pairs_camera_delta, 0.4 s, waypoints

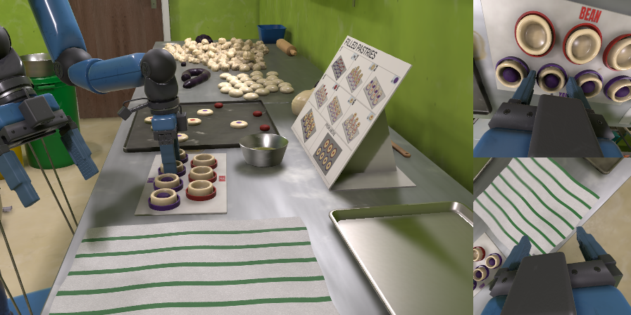R -249 35 697, 49 87 2, -53 32 -79, 94. L -148 12 1132, 8 93 37, 1 37 -93, 63. Base. Camera 456, -1 -93 -37

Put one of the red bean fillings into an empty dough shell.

L: position x=+2 y=-22 z=-4 | base forward=+0 left=+0 turn_left=+0.0
